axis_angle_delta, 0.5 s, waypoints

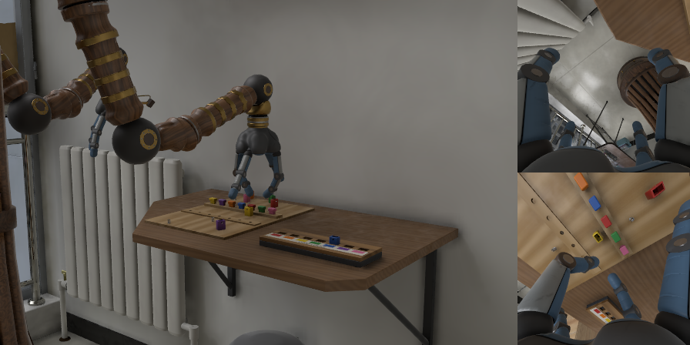R 555 -450 90, -1 -1 -100, 1 -100 1, 31, tips 0 -25 179, 145 0 159, 0 25 179, -143 0 160. L 592 84 175, 0 0 -100, 0 -100 0, 195, tips 0 110 179, 110 0 179, 0 -110 179, -110 0 179. Camera -939 -1260 432, 87 47 -17, 48 -88 0

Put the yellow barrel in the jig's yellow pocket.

right position: 2.6 4.4 -1.4; rotation: 0.02 -0.03 -1.00 10.2; gripper: 3.1; thumb: 0.0 0.0 0.0; index: 0.2 0.0 -0.2; middle: 0.0 0.0 0.0; ring: -0.3 0.0 -0.3
left position: 0.1 0.0 0.0
